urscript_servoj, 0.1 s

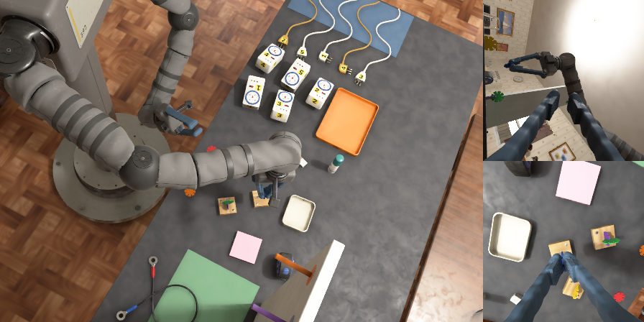R joints 85 28 -95 60 -125 102 -108, 664 -253 102, -3 -7 -100, -94 -32 5, 1. L joints 45 0 -128 72 -33 -134 -91, 416 -113 94, 68 -36 64, -57 30 77, 14. Camera 592 -737 1390, -1 40 -92, 97 24 9
servoj([1.4758, 0.4883, -1.6519, 1.0474, -2.1768, 1.7829, -1.8887]) # right
rq_move(253) # right
servoj([0.7868, 0.0003, -2.2377, 1.2514, -0.5769, -2.3434, -1.5942]) # left
rq_move(226) # left

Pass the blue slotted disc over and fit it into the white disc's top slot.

servoj([1.4411, 0.5068, -1.6445, 1.0876, -2.2129, 1.6895, -1.8621]) # right
rq_move(255) # right
